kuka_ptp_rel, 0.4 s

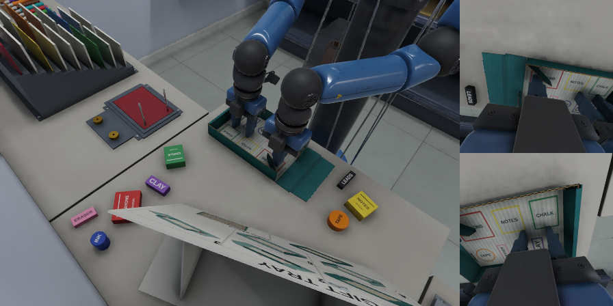R joints -14 -9 100 0 -90 18, 367 -144 814, 0 0 -100, -7 -100 0, 40. L joints -33 6 86 0 -92 30, 413 -3 833, 2 -1 -100, -7 -100 0, 0. Torso joints 771. Base. Camera 818 134 1384, -50 -35 -79, -62 79 4

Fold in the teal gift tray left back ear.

L: PTP_REL {A1 -0.67, A2 2.27, A3 -2.97, A4 -0.01, A5 0.70, A6 0.67}
L: GRIP(0.1)
